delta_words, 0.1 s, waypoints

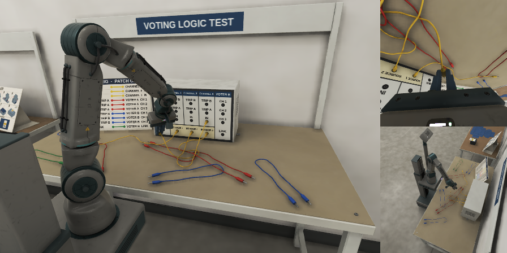R -157 428 978, -25 86 45, -88 -1 -47, 11. Base. Camera 544, -2 39 92, 100 4 0

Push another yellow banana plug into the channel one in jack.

R right 19 up 6 away 30 cw 22 close 10 B500500500
